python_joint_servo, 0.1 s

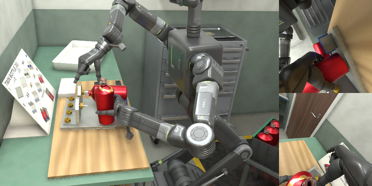R joints 130 10 -114 98 74 -45 74, 517 98 251, 18 11 -98, 86 47 21, 72, tips 15 -12 123, 16 105 124, 6 44 74, -10 41 66, -22 39 59. L joints 46 59 -59 115 129 -32 -151, 444 81 98, 73 -62 -28, 66 75 3, 70, tips 16 1 125, 21 -84 126, 4 -84 126, -13 -84 122, -27 -88 109. Torso joints 248. Base. Camera 554 1194 762, -21 -86 -46, -98 21 5
right.servo_j([2.263, 0.176, -1.987, 1.704, 1.294, -0.784, 1.293])
right.gripper.move(0.072)
right.move_thumb(0.015, -0.012, 0.123)
right.move_index(0.016, 0.105, 0.124)
right.move_middle(0.006, 0.044, 0.074)
right.move_ring(-0.010, 0.041, 0.066)
right.move_little(-0.022, 0.039, 0.059)
left.servo_j([0.796, 1.026, -1.031, 1.999, 2.248, -0.550, -2.640])
left.gripper.move(0.070)
left.move_thumb(0.016, 0.001, 0.125)
left.move_index(0.021, -0.084, 0.126)
left.move_middle(0.004, -0.084, 0.126)
left.move_ring(-0.013, -0.084, 0.122)
left.move_little(-0.027, -0.088, 0.109)
torso.move(0.248)
base.move(0.000, 0.000, 0.000)

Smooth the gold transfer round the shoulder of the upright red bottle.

right.servo_j([2.265, 0.170, -1.985, 1.710, 1.290, -0.793, 1.310])
right.gripper.move(0.073)
right.move_thumb(0.020, -0.014, 0.122)
right.move_little(-0.021, 0.039, 0.059)
left.servo_j([0.816, 1.027, -1.044, 2.000, 2.235, -0.553, -2.611])
left.gripper.move(0.055)
left.move_thumb(0.010, -0.027, 0.125)
left.move_index(0.020, -0.069, 0.125)
left.move_middle(0.005, -0.075, 0.125)
left.move_ring(-0.012, -0.078, 0.122)
left.move_little(-0.029, -0.085, 0.110)
